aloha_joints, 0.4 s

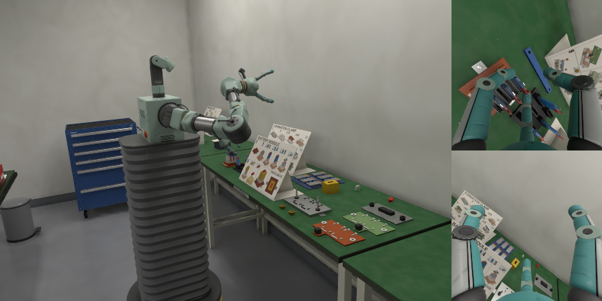R joints 72 66 -34 141 -154 78 -59, 504 -242 1388, 94 32 -7, 33 -94 3, 142, tips 0 -82 147, 71 41 147, -71 41 147. L joints 56 61 -76 84 59 -43 -127, 624 442 902, 66 1 -76, 76 1 66, 53, tips 0 40 146, 27 -15 151, -28 -16 152. Torso joints 458. Base. Camera -335 -1757 1504, 36 90 -24, 92 -39 -6
[0.976, 1.056, -1.332, 1.474, 1.022, -0.756, -2.209, 0.37, 0.000, 0.040, 0.146, 0.027, -0.015, 0.151, -0.028, -0.016, 0.152, 1.260, 1.152, -0.600, 2.454, -2.695, 1.363, -1.029, 1.00, 0.000, -0.082, 0.147, 0.071, 0.041, 0.147, -0.071, 0.041, 0.147, 0.458, 0.000, 0.000, 0.000]

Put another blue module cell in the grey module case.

[0.974, 1.056, -1.331, 1.474, 1.019, -0.755, -2.207, 0.42, 0.000, 0.040, 0.147, 0.031, -0.017, 0.151, -0.032, -0.019, 0.152, 1.260, 1.153, -0.600, 2.454, -2.695, 1.363, -1.029, 1.00, 0.000, -0.082, 0.147, 0.071, 0.041, 0.147, -0.071, 0.041, 0.147, 0.458, 0.000, 0.000, 0.000]
